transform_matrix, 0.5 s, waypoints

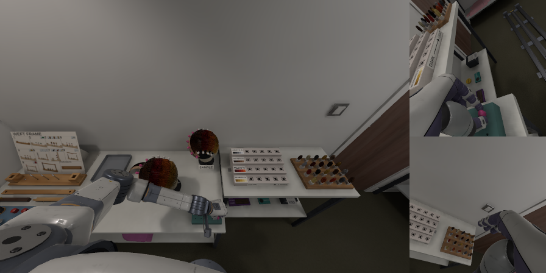R 456 -427 774, 0 0 -100, 100 0 0, 96, tips 15 -12 123, 21 106 124, 4 106 125, -13 107 122, -28 104 102. L 361 0 53, -3 0 -100, -48 88 1, 2, tips 15 -35 125, 16 -58 126, 7 -45 63, -11 -43 56, -22 -42 51. Base. Head 13 44. Camera 130 19 856, 70 17 -70, 23 -97 0
right matrix: -0.001 1.000 -0.001 0.456 1.000 0.001 0.000 -0.427 0.000 -0.001 -1.000 0.774; gripper: 0.096; thumb: 0.015 -0.012 0.123; index: 0.021 0.106 0.124; middle: 0.004 0.106 0.125; ring: -0.013 0.107 0.122; little: -0.028 0.104 0.102
left matrix: -0.879 -0.477 -0.026 0.361 -0.477 0.879 -0.002 0.000 0.024 0.010 -1.000 0.053; gripper: 0.002; thumb: 0.015 -0.035 0.125; index: 0.016 -0.058 0.126; middle: 0.007 -0.045 0.063; ring: -0.011 -0.043 0.056; little: -0.022 -0.042 0.051
base: 0.000 0.000 0.000
head: 0.233 0.769

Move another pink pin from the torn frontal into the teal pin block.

left matrix: -0.879 -0.477 -0.026 0.361 -0.477 0.879 -0.003 0.000 0.024 0.010 -1.000 0.053; gripper: 0.012; thumb: 0.015 -0.028 0.125; index: 0.015 -0.065 0.125; middle: 0.007 -0.043 0.071; ring: -0.011 -0.041 0.062; little: -0.021 -0.040 0.056
